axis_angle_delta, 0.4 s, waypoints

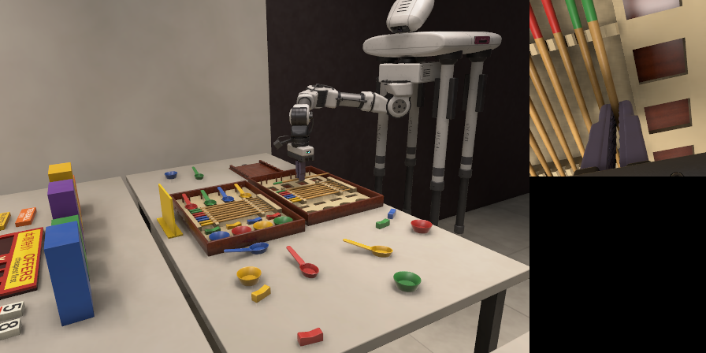R 825 13 59, 0 0 -100, -19 -98 0, 6. Base. Camera 1749 1029 492, -57 -77 -30, -79 61 -4

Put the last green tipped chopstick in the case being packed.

position: -0.1 0.0 -2.1; gripper: 0.0
